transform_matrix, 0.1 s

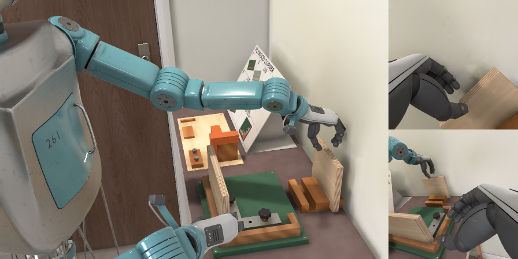R 455 -74 208, -23 79 -57, 96 29 0, 34, tips 15 22 125, 21 71 125, 4 71 125. L 718 291 176, 19 16 -97, -94 -26 -22, 29, tips 15 -25 125, 21 -69 125, 5 -69 125. Base. Camera 573 -737 816, -18 85 -50, 98 17 -8
right matrix: -0.166 0.958 -0.233 0.455 0.549 0.286 0.785 -0.074 0.819 0.002 -0.574 0.208; gripper: 0.034; thumb: 0.015 0.022 0.125; index: 0.021 0.071 0.125; middle: 0.004 0.071 0.125
left matrix: 0.286 -0.940 0.188 0.718 -0.953 -0.260 0.155 0.291 -0.097 -0.223 -0.970 0.176; gripper: 0.029; thumb: 0.015 -0.025 0.125; index: 0.021 -0.069 0.125; middle: 0.005 -0.069 0.125
base: 0.000 0.000 0.000

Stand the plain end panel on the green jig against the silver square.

right thumb: 0.015 0.022 0.124; middle: 0.004 0.071 0.126
left matrix: 0.286 -0.940 0.188 0.719 -0.953 -0.259 0.155 0.292 -0.097 -0.224 -0.970 0.173; thumb: 0.015 -0.024 0.125
